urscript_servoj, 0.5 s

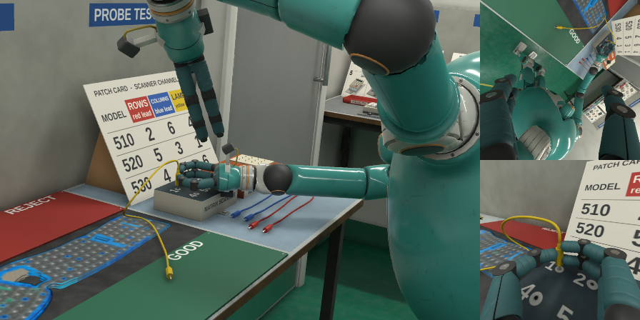R joints 49 20 -38 74 -16 -3 138, 668 30 81, 78 62 -3, 62 -78 8, 4, tips 0 -12 129, 12 9 130, -12 10 131. L joints 82 129 -59 102 -29 92 -40, 306 422 368, 10 -56 -82, 71 -54 45, 126, tips 0 75 145, 12 -74 147, -12 -74 147. Torso joints 458. Base. Camera -291 1177 542, 55 -79 -27, -81 -58 8
servoj([0.8617, 0.3528, -0.6556, 1.2858, -0.2803, -0.0552, 2.4009]) # right
rq_move(247) # right
set_thumb([0.000, -0.012, 0.129]) # right
set_index([0.012, 0.009, 0.130]) # right
set_middle([-0.012, 0.010, 0.131]) # right
servoj([1.4329, 2.2444, -1.0365, 1.7720, -0.5103, 1.5992, -0.6894]) # left
rq_move(0) # left
set_thumb([0.000, 0.075, 0.145]) # left
set_index([0.012, -0.074, 0.147]) # left
set_middle([-0.012, -0.074, 0.147]) # left
set_torso([0.458])
set_base([0.000, 0.000, 0.0000])

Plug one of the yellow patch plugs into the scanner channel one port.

servoj([0.8513, 0.3443, -0.6466, 1.2710, -0.2867, -0.0407, 2.3923]) # right
rq_move(255) # right
set_thumb([0.000, 0.002, 0.120]) # right
set_index([0.012, -0.001, 0.125]) # right
set_middle([-0.012, -0.003, 0.124]) # right
servoj([1.4334, 2.2440, -1.0345, 1.7711, -0.5101, 1.6002, -0.6882]) # left
